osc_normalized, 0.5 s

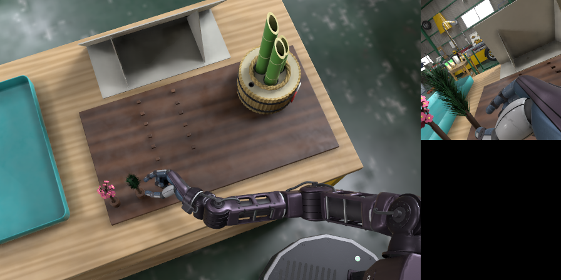R 663 -173 117, 89 29 -34, 31 -95 0, 12, tips 12 22 104, 13 57 105, 6 37 62, -8 34 55, -18 33 50. Base. Camera 457 68 1354, 6 -31 -95, -98 -21 1

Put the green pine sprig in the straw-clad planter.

[0.126, 0.029, 0.000, 0.003, 0.001, 0.327, 0.71, 0.000, 0.000, 0.000, 0.000, 0.000, 0.000, 0.000, 0.000, 0.000, 0.000, 0.000, 0.000, 0.000, 0.000, 0.000, 0.000, 0.000, 0.000]
